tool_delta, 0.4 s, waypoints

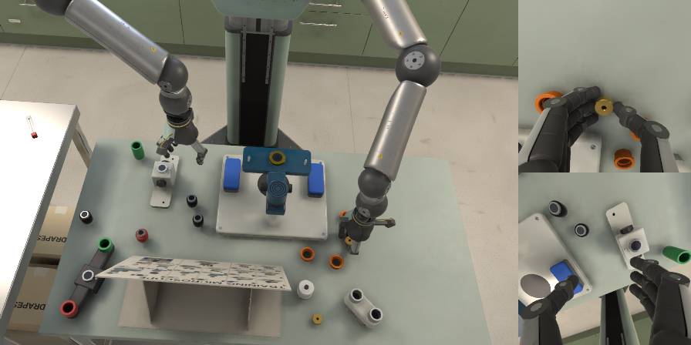R -162 1022 713, 0 100 1, -91 0 42, 77, tips 0 -48 145, 23 45 147, 0 46 147, -23 45 147. L 321 1163 520, -1 100 0, -5 0 -100, 23, tips 0 20 144, 23 -15 146, 0 -20 147, -23 -16 146. Base. Camera 1182, 4 84 54, 100 -5 0

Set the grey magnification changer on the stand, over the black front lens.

R527568543500501460499t500500500i500500500m500500500r500500500 L500500500500500500485t500496499i500500500m500507498r500500500 B500500500
